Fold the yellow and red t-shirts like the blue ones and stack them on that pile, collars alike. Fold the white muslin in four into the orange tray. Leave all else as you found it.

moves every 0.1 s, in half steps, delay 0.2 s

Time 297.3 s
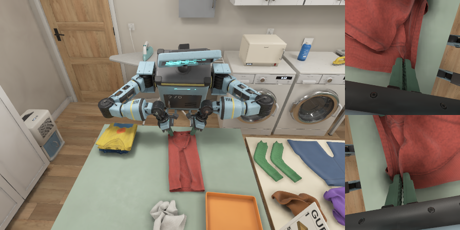C538 R495718473534594500500500400005e401675486 L526718473465594500500500600004e623663471

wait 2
R500500497 L499500494
R499476494504498501500 L501478493504498498500e498480499
R500452490507498501500 L501452488508496499500e502466501
R501440483510498500500 L501440483510496500500
R500444477510498500500 L500444477510498500500
R500448474510500500500 L500448474508500499500
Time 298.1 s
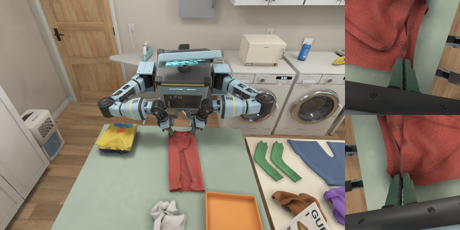C538 R495713471534594503501503400005e402673485 L526713472466594502499497600003e622659471

R501450473510500500500e513470487 L499450472508500499500
R500456470508500499500 L500456470509500502500
R500464467507500501500 L500464467509500502500
R500468464510500500500 L501468466510500500500
R500468464510500500500 L500468464508500499500
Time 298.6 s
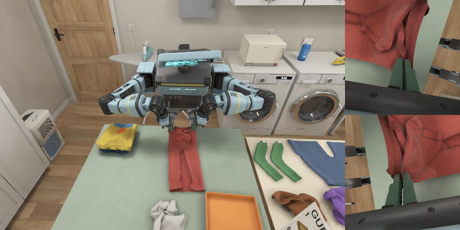C538 R495699465534593512502512401005e405665482 L526699465465593510498488599003e622654471

R498470466509500502500 L500468464508500499500
R499472469507500501500 L500470467508500499500
R500482480 L500482480
hold
R500500500500500500500 L500500500500500500500
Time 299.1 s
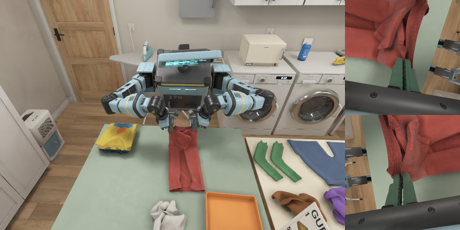C538 R495691456534592519502520402005e411662478 L526691456465592518498480598003e618652469

R500500500
hold
B507500500
B521502500
B536503500
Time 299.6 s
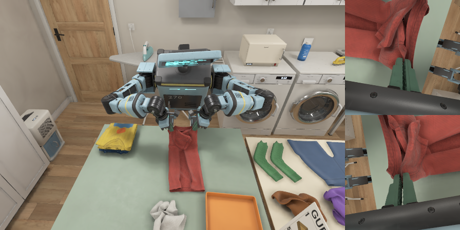C538 R495690455534592520502521402005e411662478 L526690455465592519498479598003e618652469

B548504500
B554504500
B554504500
B545504500
B532503500
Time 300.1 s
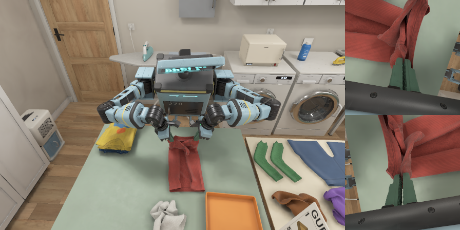C538 R496690432534592520502521402005e411662458 L526690432465592519498479598003e618652449

B516501500
hold
hold
hold
hold
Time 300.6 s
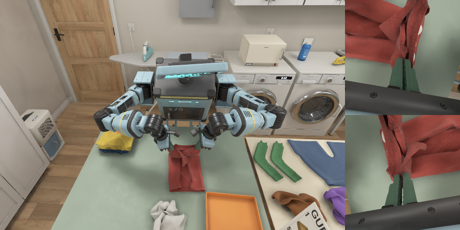C538 R496690420534592520502521402005e412662443 L526690421465592519498479598003e618652434

hold
hold
hold
hold
hold
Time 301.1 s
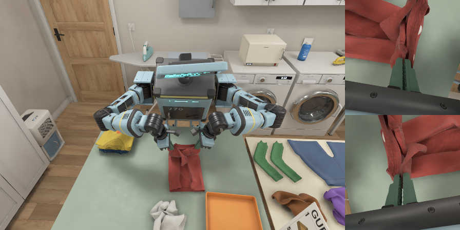C538 R496690421534592520502521402005e412662444 L526690421465592519498479598003e618652435

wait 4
R500510477507500501500 L502510478508500499500
R500520454517500501500 L504520455516500499500
R500528444520500500500 L506526444518500499500
R500528444519500502500 L506526444518500499500
R500534452517500501500 L505532451518500499500
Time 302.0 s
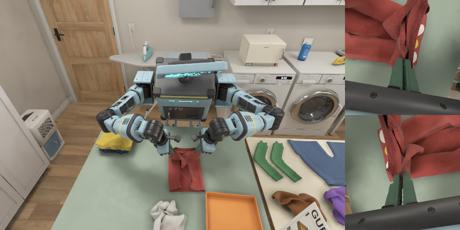C538 R496692414534590527502528404005e415663442 L527693415465590526498472596003e616654433

R499540456517500501500 L504538455517500501500
R499544456517500501500 L504544455517500501500
R499544459517500501500 L506544456518500499500e464522487
R498542466514500501500 L506540466514500498500e466516489
R498536476512502501500 L503534477510500500500
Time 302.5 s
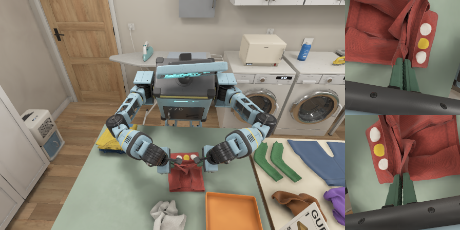C538 R496702401534584542502544410005e428668437 L528702402465584541499456590003e608662429

R499532482509502502500 L502532481508500499500
R498534483507500501500 L503534482508500499500
R499520489 L503520487
hold
hold
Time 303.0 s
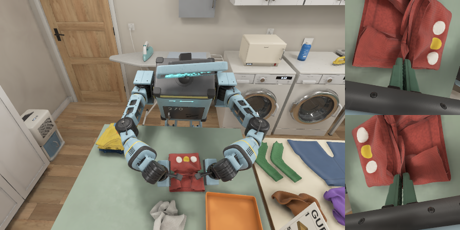C538 R496711395534580550502553415005e439671435 L529711395465580549499447585003e600667427

hold
hold
hold
R498508499494500501500 L500506500493500499500
R500512497487500500500 L500512500486500499504
R500510500487500500500 L500510500487500500500
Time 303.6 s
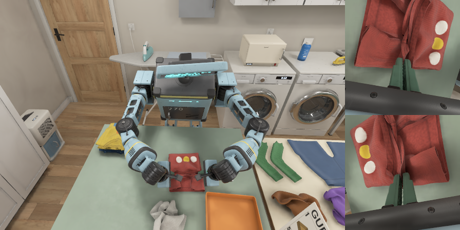C538 R496711395534580550502553415005e440672434 L529711395465580549499447585003e600667427

R500502500493500499505 L500504500494500501506
R498500499497500500500 L500500500497500500500
R501500498497500500505 L500500497497500500504
R501500498496500499500 L501500498497500500500
R500500497496500499500 L500500497496500499500
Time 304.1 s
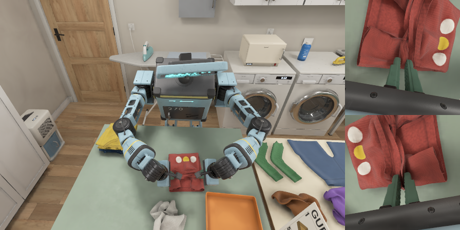C538 R496713395534583544501546411009e436672435 L529713395465584542499454589010e603667427

R500500487490500500500 L498500486490500500500
R501498473484500501500e500482497 L500500474484500501500
R500498464482500501500e502482497 L500500467483500499500
R500500464482500501500 L501498466481500498500e497484498
R499500469482500501500 L500498467480502500500e500484500
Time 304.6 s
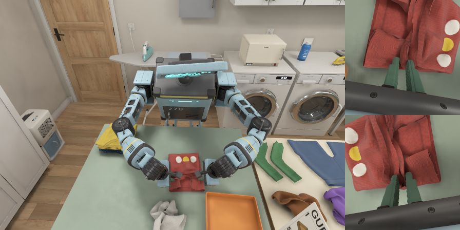C538 R496713392534587537501539408014e435671435 L529713392465587536498461592014e603667428

R499498472480500500500 L500496470482500501500
R500496470480500500500 L500498470482500501500
R499496472482500501500 L501496473480500500500
R501482486483500499500 L498482486483500499500
R500468500486500499500 L498468499486500499500
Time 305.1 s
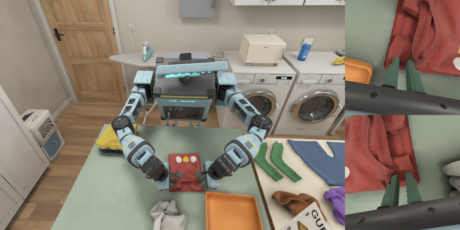C538 R496713383534592521501522402014e435668435 L529713384466592520498478597014e603664427

R499460504486500499500 L498460506484500501500
R499462504487500500500 L501462506487500500500
R502476504493500499500 L502476504493500499500
hold
R500500500500500500500
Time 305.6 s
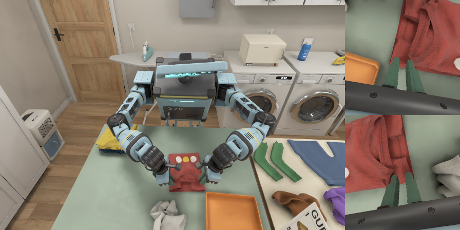C538 R496705382534594508502508400014e429665436 L529705383466594507498492600014e607659429

hold
R500500500497500500505 L500500500499500502505
R500504503487498500500 L498504506489498501500e518492506
R499508507477496500506 L497508510477498500508
R497508510473496499500e458504515 L496508515471496498500
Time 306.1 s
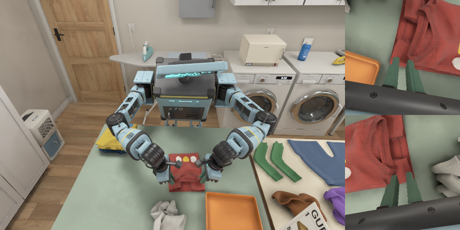C538 R496704382534594506502506400019e428665437 L529704383466594506498493600017e608659429

R498506509473496499505e457500520 L495506514473496499505
R500508510473496499500 L495508514473496499500
R500512510474496498500 L496512515473498499500
R499514507481498498500 L497514510480498500500
R500520503487500500500 L499520504487500500500
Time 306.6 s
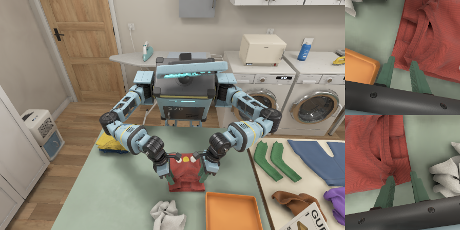C538 R496707384535593486505483402030e418666441 L528707386467593482495517598030e615657432

R500522500490500500500 L500524500490500500500
R498522499491500498500 L501522498493500499500
R499514494 L501514493496500499500
R500506487497500500500 L501506486
R501502483 L501500483
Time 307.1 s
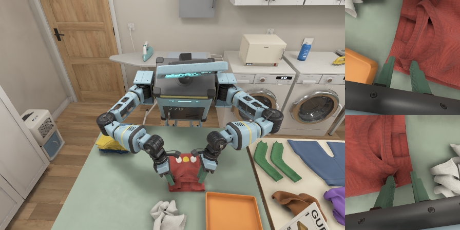C538 R496712385536589474505470405030e413670443 L528712387468590470494530595030e617659433

R499502482 L502500481
R498500483 L501500483500502500500
R498500483 L501500483
R498500483 L501500483
R499500484502502501500 L502502484
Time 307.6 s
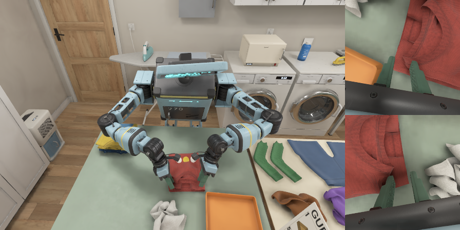C538 R495712381536589473505469405030e415670443 L528712383468590469495531595030e616660433

L500502490
R500500497500500500500
hold
hold
hold
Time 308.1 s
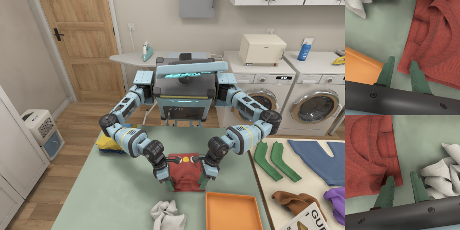C538 R495712378535590473505469405030e416670442 L528713380468590469495531595030e615660432

R503474510503502502506 L499472507503502500506
R504450524508506503500e501464496 L497448520507502498500
R505454552508506503500e486466505 L496456548508502496500e505468504
R504482576505504504500e472484514 L497484573505502496500e514476511
R504494586503502502500e469492517 L498494584502502497500
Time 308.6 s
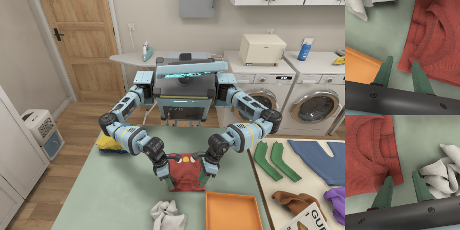C538 R496707380534590474504471404036e416667441 L528707382468590472496529596036e615658432

R503496588505502504500 L498496587504502495500
R503494588505502504500 L500496586505502496500
R503494588505502504500 L498496584505502496500
R503496588505504504500 L497494586
R504498586e485492509 L498496584504500498500e500484503
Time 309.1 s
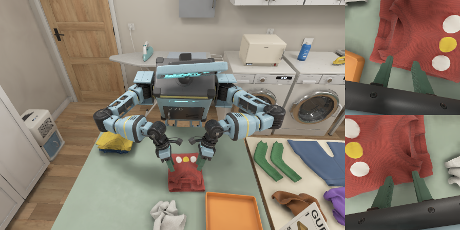C538 R496704403530593477502475403036e409664445 L527704403471593476499525597036e619653435

R504508574503502502500e487494507 L499508570504500498500
R503520558 L499522557502500497500
R504526551 L499528550
R505526546502500501500 L502526547502500497500
R502514530 L501514528
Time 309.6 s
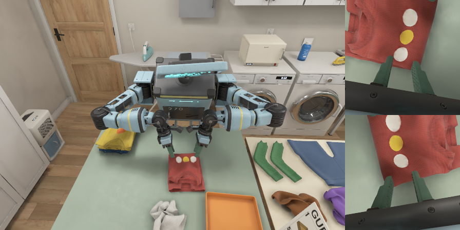C538 R496706423527594478500477403036e406663447 L527705423473594478500523597036e619651435

L500506510
R500500500
L500500500
hold
R500514497 L498512496
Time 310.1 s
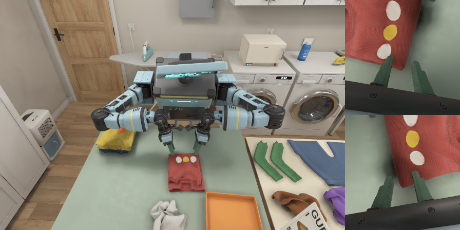C538 R496709430526594478500477403036e406665447 L527709430474594479500522598036e618653434

R501532493 L499530492498502499500
R499536492500502500500 L499536492
R500528497 L501528496500502500500
R500520500 L501520498
R499518502 L500520500
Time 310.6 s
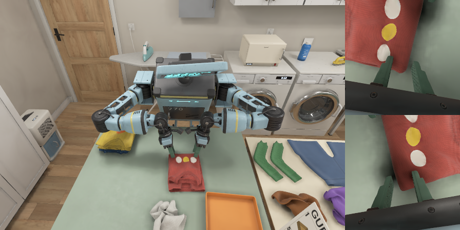C538 R497714429526594478499478403036e406668447 L527714428475594478501523597036e618656434

R500514500 L500514500
hold
hold
hold
R501502498497500500495 L498502499497500500495
